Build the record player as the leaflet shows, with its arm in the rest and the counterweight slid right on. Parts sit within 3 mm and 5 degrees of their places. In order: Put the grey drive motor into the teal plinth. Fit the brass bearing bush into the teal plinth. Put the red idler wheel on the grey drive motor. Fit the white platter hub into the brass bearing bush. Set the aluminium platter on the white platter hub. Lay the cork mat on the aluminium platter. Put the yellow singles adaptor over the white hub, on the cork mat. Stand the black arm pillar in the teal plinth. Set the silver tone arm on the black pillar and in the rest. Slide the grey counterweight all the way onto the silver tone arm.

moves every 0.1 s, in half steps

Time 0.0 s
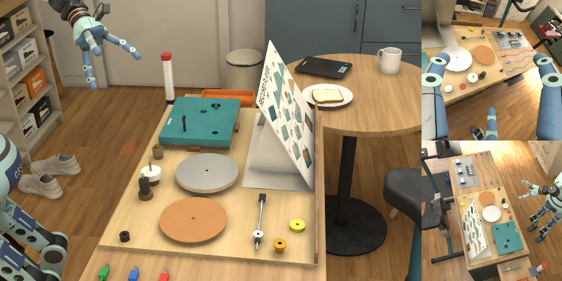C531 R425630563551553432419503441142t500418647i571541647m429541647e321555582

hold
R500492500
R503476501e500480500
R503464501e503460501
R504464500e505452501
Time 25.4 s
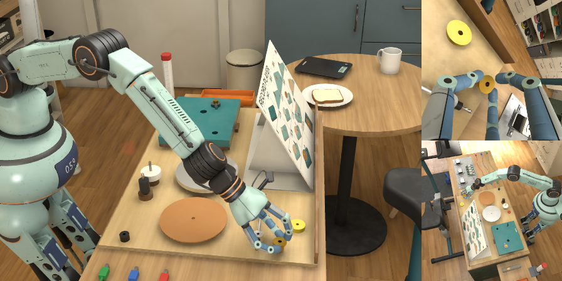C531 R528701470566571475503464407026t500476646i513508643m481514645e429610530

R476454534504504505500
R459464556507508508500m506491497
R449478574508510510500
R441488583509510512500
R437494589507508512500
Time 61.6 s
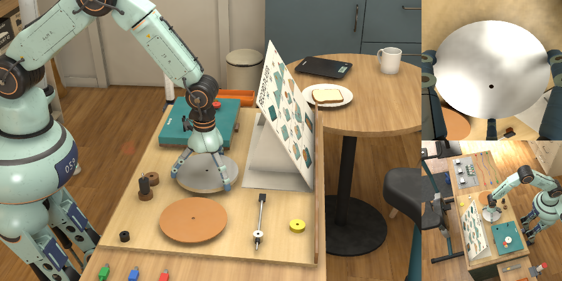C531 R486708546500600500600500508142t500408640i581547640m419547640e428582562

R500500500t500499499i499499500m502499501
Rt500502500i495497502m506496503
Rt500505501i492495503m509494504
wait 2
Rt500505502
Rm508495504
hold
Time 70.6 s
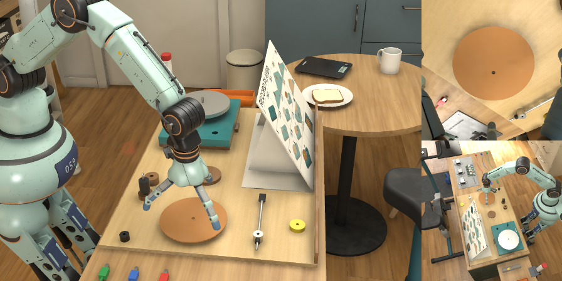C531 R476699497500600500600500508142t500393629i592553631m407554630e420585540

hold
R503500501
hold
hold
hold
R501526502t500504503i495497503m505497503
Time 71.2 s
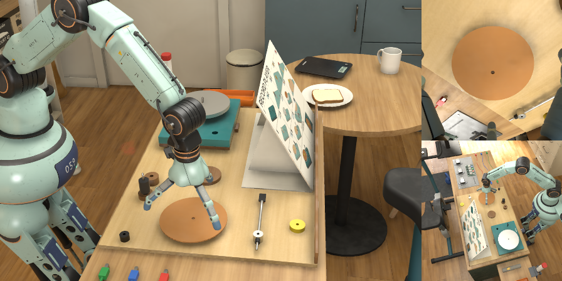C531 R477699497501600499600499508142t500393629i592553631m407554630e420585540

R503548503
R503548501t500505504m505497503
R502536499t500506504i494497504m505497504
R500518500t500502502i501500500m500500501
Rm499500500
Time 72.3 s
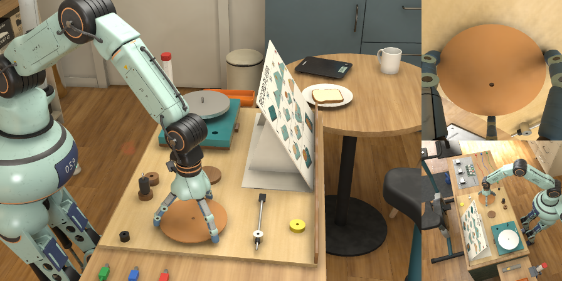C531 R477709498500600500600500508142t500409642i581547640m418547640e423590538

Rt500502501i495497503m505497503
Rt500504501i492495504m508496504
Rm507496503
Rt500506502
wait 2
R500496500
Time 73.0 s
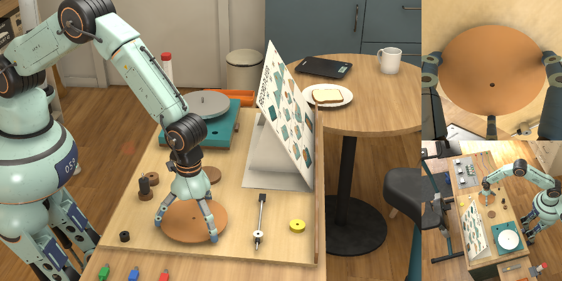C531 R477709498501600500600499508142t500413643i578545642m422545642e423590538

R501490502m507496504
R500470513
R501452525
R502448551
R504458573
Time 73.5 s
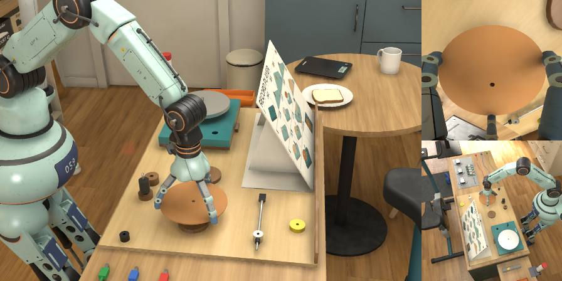C531 R477699506501600499600499508142t500413643i577545642m422545642e421583543

R505464590
R504468597
R503472599
R503472601
R506472602
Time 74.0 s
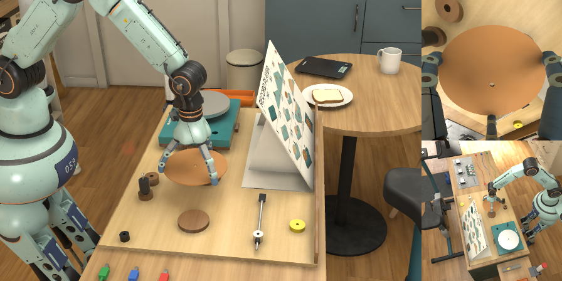C531 R479690533501600499600499508142t500413643i577545642m422545642e417573558

R506474604
R504476603
R504478603
R504480603
R505482605t500506503m506496503
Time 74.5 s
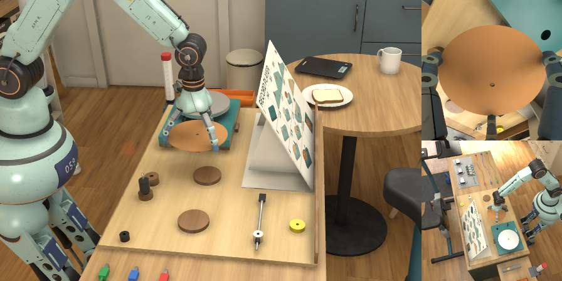C531 R480685559501600499600500508142t500413643i577545642m422545642e414567571

R505482605
R505486605
R505488605
R505488605
R505490607
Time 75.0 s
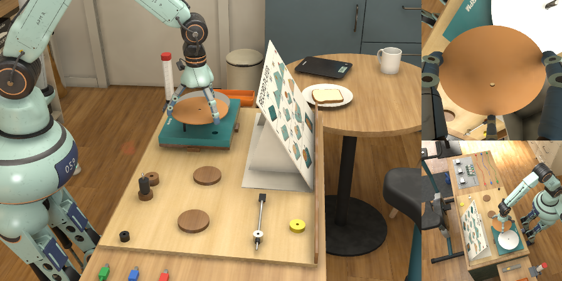C531 R482680592501600499600499508142t500413643i577545642m422545642e412565583

R505492605
R505494600
R506496598
R505502588
R502510576
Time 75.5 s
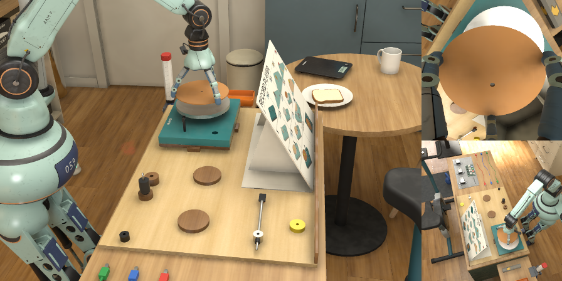C531 R483680618500600499600500508142t500413643i577545642m422545642e414568594

R500526553
R502534529
R502524512
hold
hold
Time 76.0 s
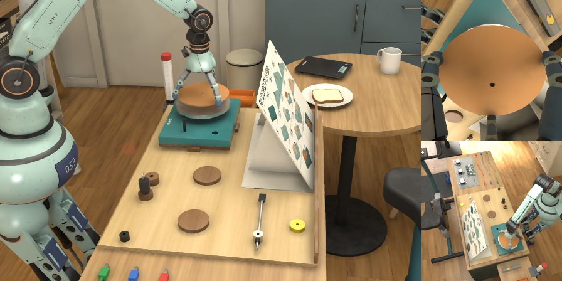C531 R483685624500600500600500508142t500413643i577545642m422545642e417571599

hold
hold
R497504499
R497508499
R498512501
R500514500
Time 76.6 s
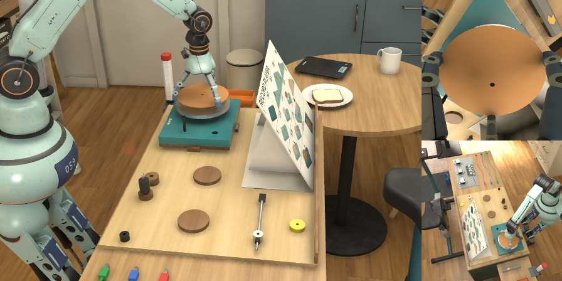C531 R483687624501600500600499508142t500413643i577545642m422545642e418572599

R500514500
R500514500
R500510500
hold
hold
hold
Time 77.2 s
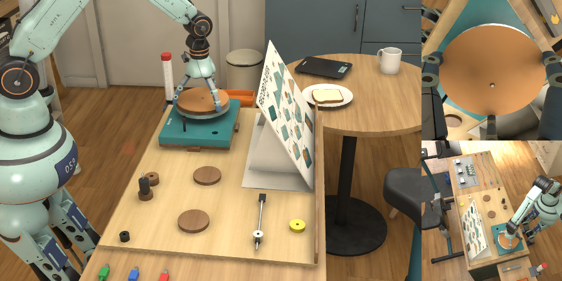C531 R483690624501600500600499508142t500413643i577545642m422545642e419573599

R500506500
R500510500
hold
R500502500
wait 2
Rt500505502i496496502m504497502
R500498500t500502501i499499501m501499501
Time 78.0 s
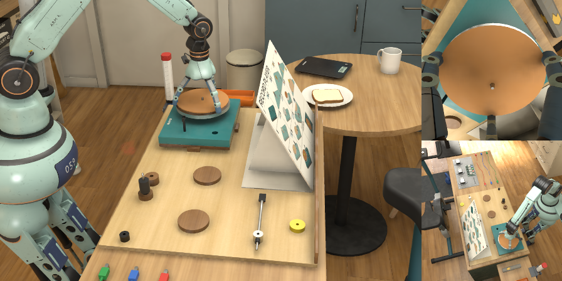C531 R483691624500600500600500508142t500413643i578545642m422545642e420574599

Rt500499499i501501499m499501499
R500496500t500497498i503502498m497502498
R500484500t500495496i504502496m496502496
R500468500t500488492i508505493m492505493
R500462500t500490493i507504494m494504494
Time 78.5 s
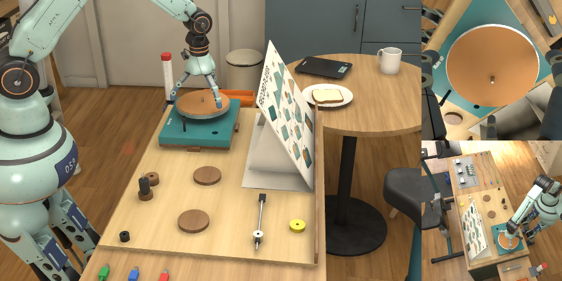C531 R483686624501600500600499508142t500404637i584548637m416548637e418572599

R500462500m496503496
R500478500m499501499
hold
hold
hold
R501490463505508502500t500512508i490494508m510494508
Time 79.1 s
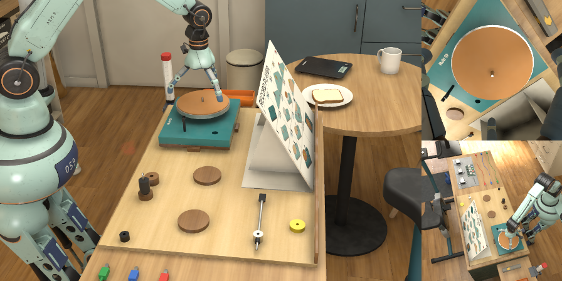C531 R483682624501600500600499508142t500400634i587550635m414550635e416570598

R502478425510518503500t500512509m510494509
R501472404513524501500t500511508i489494509m510494508
R502470397515526499500t500509506i490494507m510494507
R502470395515526499500t500509504i490494505m512493504
R500470396512528498500t500508503i489493503m511494503
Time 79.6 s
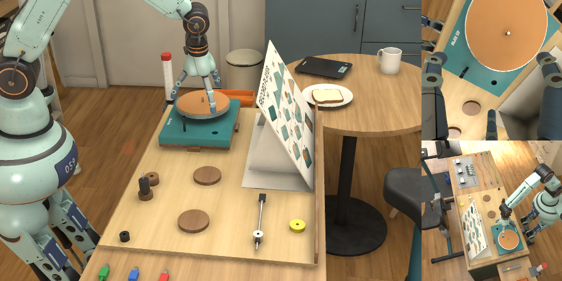C531 R483675599501599512599500487142t500416646i572542646m428541646e411564584

R501470393513528495500t500507501i491494501m509495501
R502470395512526493500t500505500i490494500m511494500
R502470395512528493500t500505500i490495500m510494500
R500472396512528491500t500509500i490495500m510494500
R504474394510526488500t500510500i490494500m510494500
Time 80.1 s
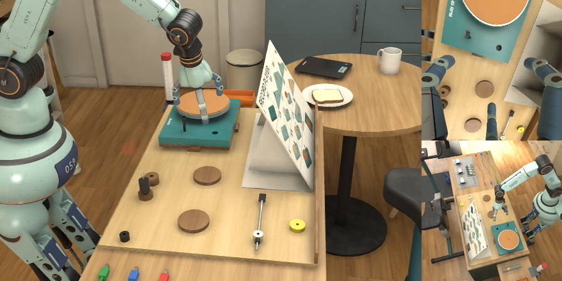C531 R484666570513596523592497461119t500427647i556533647m445532647e404560571

R506478395508526488500t500509500i490494500m510494500
R514484395510526486500t500508500i490494500m510494500
R523494395510524486500t500508500i490494500m510494500
R535504398510520486500t500509500i490494500m510494500
R544514405509518484500t500509500i490494500m510494500
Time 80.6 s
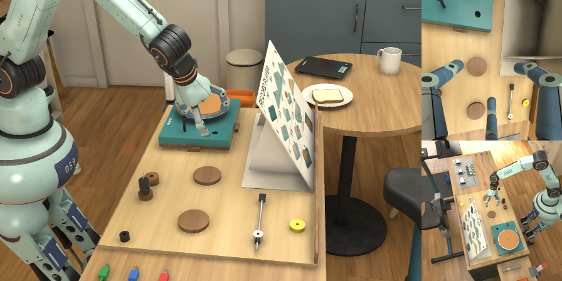C531 R489663541531591528580491441086t500442647i542524647m459523647e404562559

R553526408508516482500t500510500i490494500m510494500
R559536417506512483500t500509500i495498500m505498500
R567544426505508483500t500510500i495497500m504498500
R571550433505508483500t500512500
R573552437504506482500t500501499
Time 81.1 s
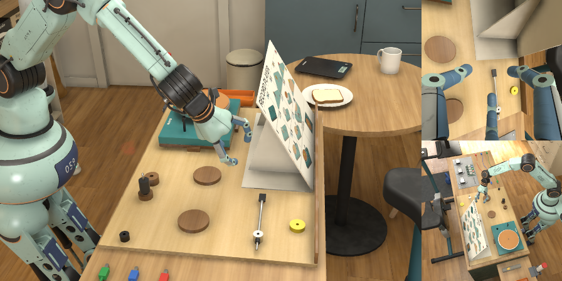C531 R506673519547583530571484432062t500457647i532519647m468519647e416577544

R571552440503504480500t500504499i493496498m507496498
R572552441502504478500t500505500i499500500m500499500
R574554441500504477500t500505500i497498499m503498499
R574556441497504475500t500507499i494497499m506497499
R572556441497504474500t500502500i502501500m498501500
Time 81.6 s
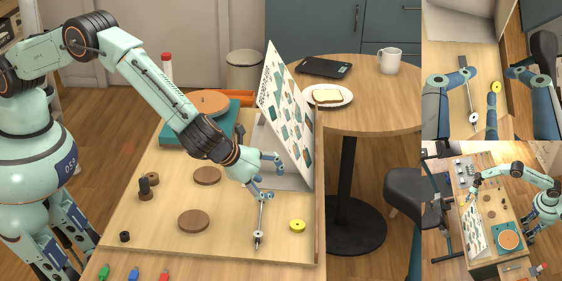C531 R526687501563572529565472429051t500463646i527516646m472516646e426602531

R567550445495504474500
R558542455495504476500i505503501m495503501
R535526474496502484500
hold
hold
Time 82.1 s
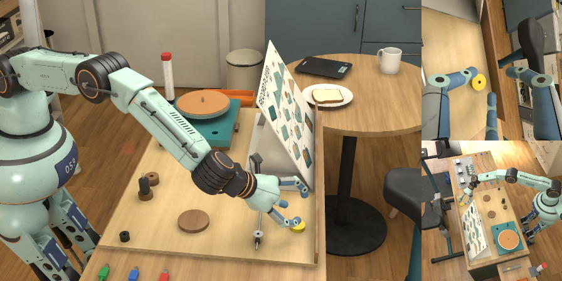C531 R538695491574562526558460429055t500464647i531518647m469518646e430622525

hold
hold
hold
R512518498
R521534494
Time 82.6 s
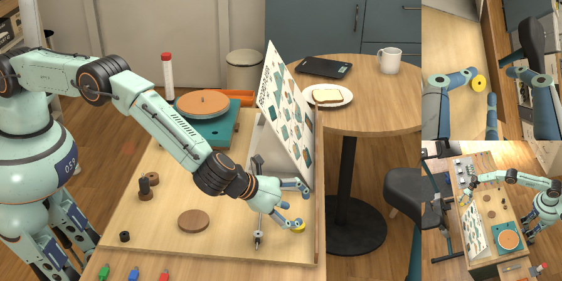C531 R539698491574562526558460429055t500464647i531518647m469518646e430624525

R519540493
R511532496
R506528498
R502524499
R500516500
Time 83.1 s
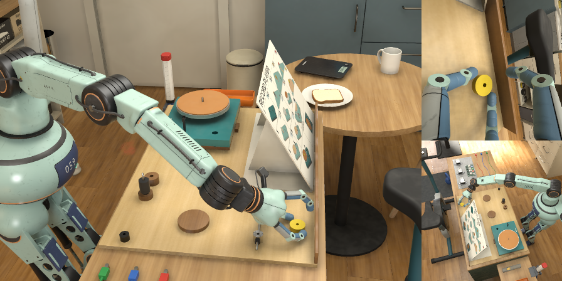C531 R542705490574562526558460429054t500465646i531518647m469518646e431636524

hold
hold
R502506499t500504501i496497500m504497500
hold
Ri496497500
Rt500505500i496498500m504498500
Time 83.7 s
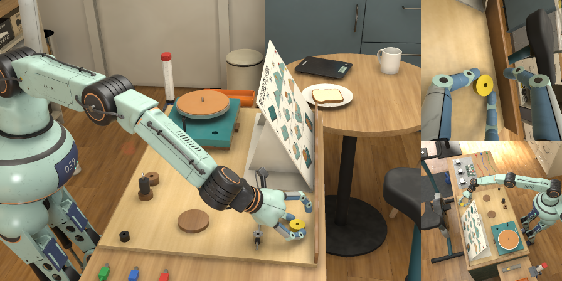C531 R541705490574562526558461429046t500469647i527515647m473515646e431636524

Rt500505500i496498500m504498500
Ri496498500m504498500
Rt500503499i497499499m503498499
Rt500505498i494497498m507495497
R500498500t500507497i492496497m509493496
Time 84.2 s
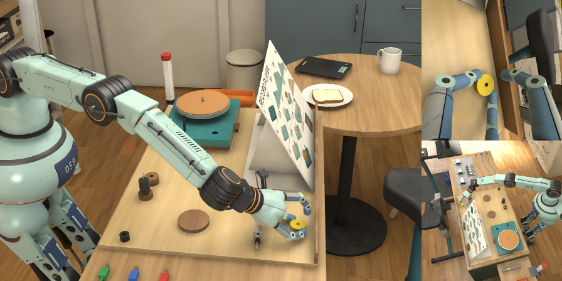C531 R542706490574562526558460429037t500473647i521512645m476515646e432637524

R495476504501502504500i494496497
R486450509503504508500t500507498i496498499
R469434520504510516500t500506498i500499500m505492498
R450434533504514522500t500505499i502501501m504493498
R439436542503516525500t500506498i501500500m505492498
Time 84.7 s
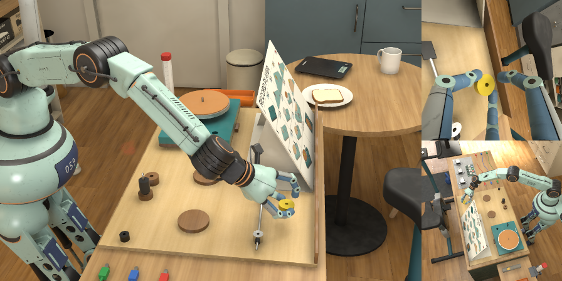C531 R535693494569568523556468424033t500473646i517509644m477516646e430614528

R429438550501516525500t500507498i499500500m506491497
R427444557498516522500i498499499m507491496
R429448562496516518500t500508497i497499499m508490496
R433452567494514517500
R435454571493512515500m507490497
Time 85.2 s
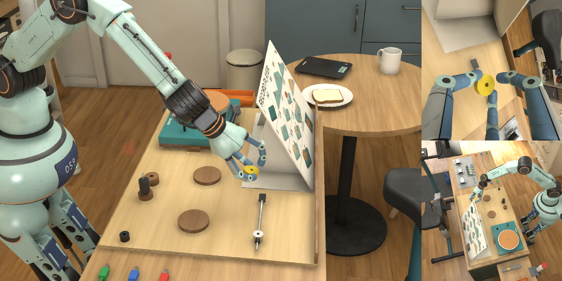C531 R516679510559580511549475416031t500474646i515509643m477515646e419581544

R437460577492508514500
R439464582492506512500
R444470585492504507500
R445472588491502505500
R448476590491500503500
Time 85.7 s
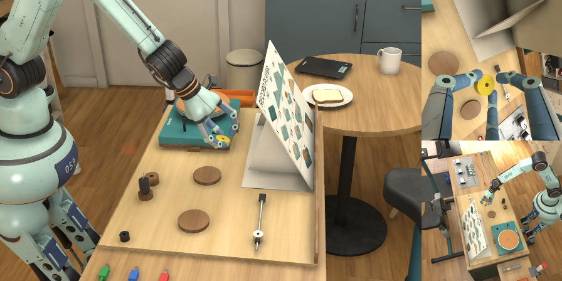C531 R498669534553585500546471416031t500474646i514509643m477515646e405562561

R450478591492498501500
R449478593493496498500t500505498i503501501m504491497
R450480591492496496500t500503499i505503502m502494498
R450480591494494496500
R450480591495492493500t500504499
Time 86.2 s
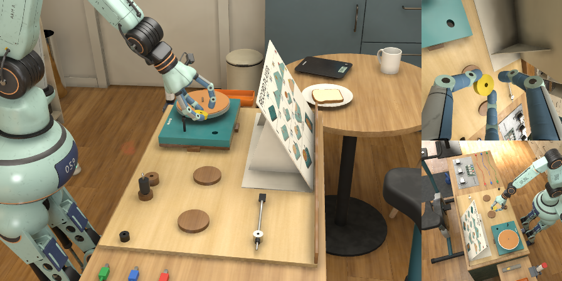C531 R486663557555583496547464420035t500473646i518511645m475515646e389552574

R450480589497490491500
R450480589498488490500
R451478593500486487500
R453478592501484487500t500505499i500499500m505494499
R454480594503482486500t500506498i499499499m506493498
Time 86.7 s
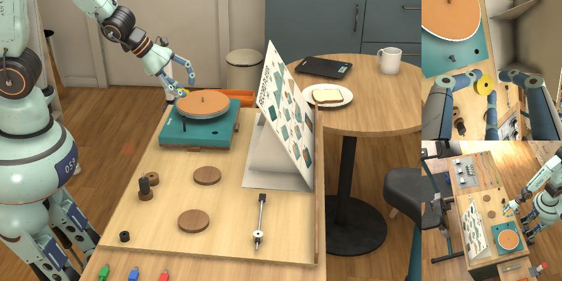C531 R472658582565576501552457426036t500473647i519511645m475515646e371548579

R459484596505482485500i497498499m507492497
R473494600507480485500t500507498m508492497
R489506602510480486500i496498499m509491496
R513524600514484491500t500508498
R536538587513488495500t500508497i498499499
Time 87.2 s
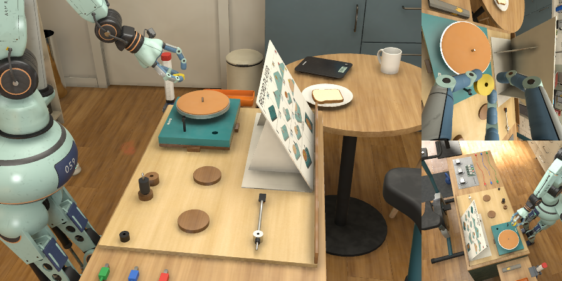C531 R468659611573566518558455432032t500473647i515509644m476515647e372548581

R554552572513492495500m507491496
R564558553511496496500t500506498i502501501m505492497
R559558538510500498500
R548558527510500498500i502501501
R532556516m506491497
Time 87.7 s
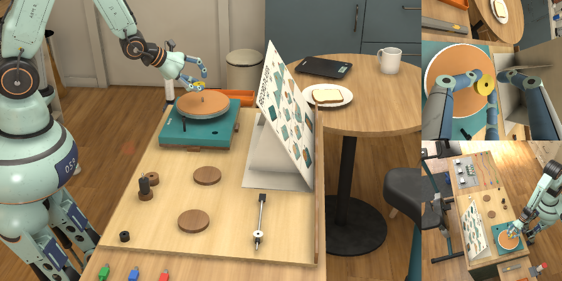C531 R482673623574562526558460429033t500473647i516509644m476515646e398557591

R517548506504500499500
R507528502t500505498i501501500m504492497
Rt500503499i503502501m502495499
hold
Rt500504499
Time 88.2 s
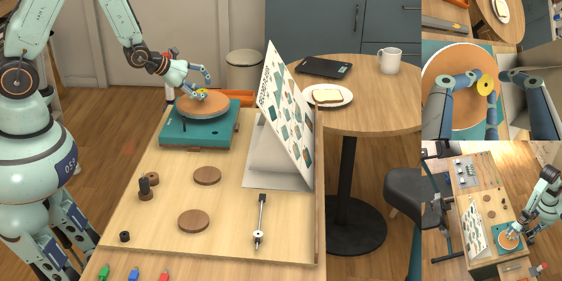C531 R484679624574561527558461429036t500473647i519511645m475514647e406561593

Rm504495498
R500504500
R500508500
R500510500
R500512500
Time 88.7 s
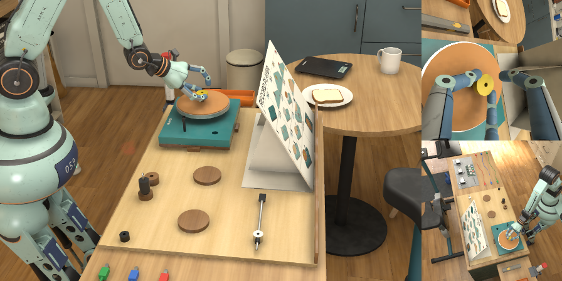C531 R484681624574561527558461429036t500472647i519511645m475514647e407562593

R500516500
R500516500
R500510500
hold
hold
hold
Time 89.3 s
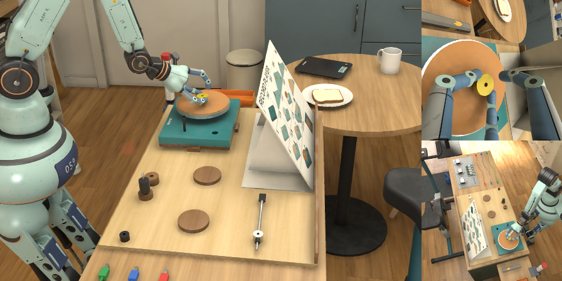C531 R484684624574561527558461429036t500472647i519511645m475514647e409564594

R500510500
R500520500
R500514500
hold
R499502498t500505498i499499499m505494498
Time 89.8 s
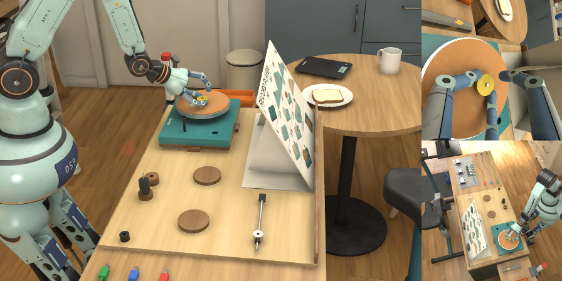C531 R484686624574561527558461429036t500473647i519511645m475515647e412566595

Rt500504499i501500500m504495499
Rt500503499i500499500m503496499
R500500500t500501500i500500501m501498500
Rt500499500i501501500m499500500
R502500499t500496500i503502500m497501500
R502496499t500494500i505503500m495502500
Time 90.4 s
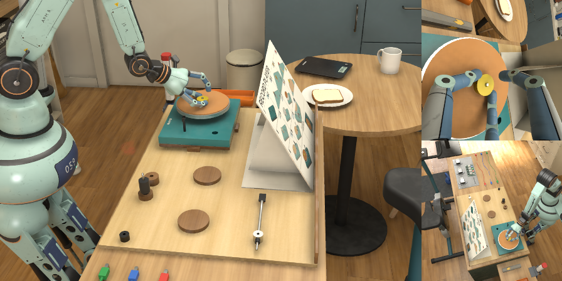C531 R484686624574561527558461429038t500472647i520511645m474516647e412566595

R498472494498500501500t500492500i508505501m494503500
R494450483494500502500i507504501m497501500
R482454458488500509500t500498500
R472472429480500516500t500501500i503502501m501499500
R465490411477502519500
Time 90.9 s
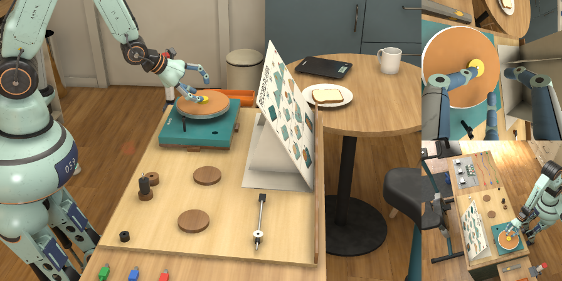C531 R481678617571566523560459431052t500465647i528516646m470517647e399557589

R462502403476502522500
R461506401477502524500
R461508399477502525500
R460510397480502527500
R463510399484504525500
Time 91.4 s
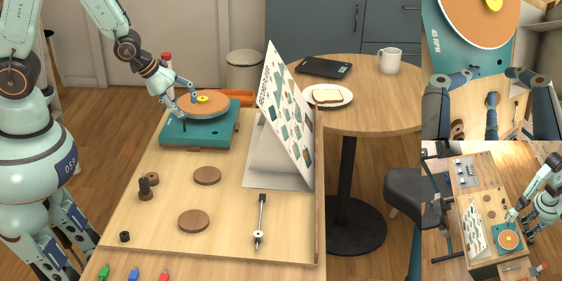C531 R469679588554584505569460440052t500466647i529517647m471517647e390552581

R462508397486504526500
R462508392487504528500
R461510389490504529500
R462512390494506530500
R461512393496506529500
